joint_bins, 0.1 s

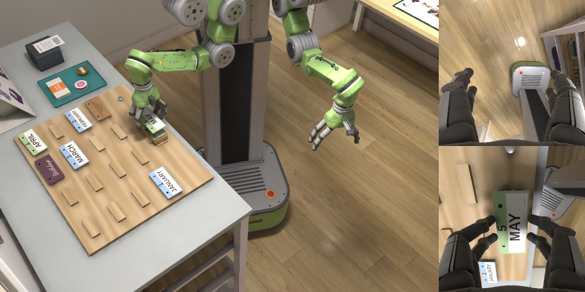R joints 67 -66 67 112 120 148 -64, 150 -365 90, 0 0 -100, -45 89 0, 54, tips 18 -35 147, 18 35 146, -18 35 146, -18 -35 146. L joints 7 -45 86 71 59 -147 142, 394 236 98, 0 0 -100, 0 -100 0, 126, tips 18 74 147, 18 -74 147, -18 -74 147, -18 74 147. Torso joints 705. Base. Camera 1338 -324 1285, -64 11 -76, 20 98 -2

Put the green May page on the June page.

128 131 123 128 130 125 130 101 128 128 128 128 128 128 128 128 128 128 128 128 128 128 128 128 128 128 128 255 128 128 128 128 128 128 128 128 128 128 128 128 128 128 128 128
